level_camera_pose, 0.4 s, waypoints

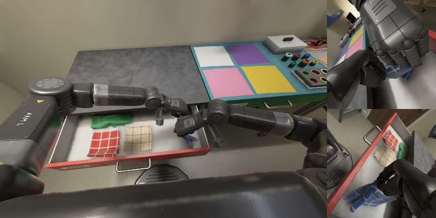R 96 570 225, 4 99 11, -99 5 -9, 0, tips 14 42 123, 21 55 125, 4 54 124, -13 50 121, -28 52 109. L 85 567 324, 15 98 9, -98 16 -10, 1, tips 16 -42 122, 21 -58 125, 4 -58 125, -12 -53 122, -28 -56 109. Base. Head -5 56. Camera 1412, 0 84 55, 100 0 0
R524642306504599511401505491000t500500500i500500500m500500500r500500500l500500500 L521642331515598509402516490001t500500500i500500500m500500500r500500500l500500500 B500500500 E500500

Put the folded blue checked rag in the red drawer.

R500659304521597513403523490000t502509497i499492496m500499499 L497658329532594510406533490000t500493497i499505498m500503499 E501500
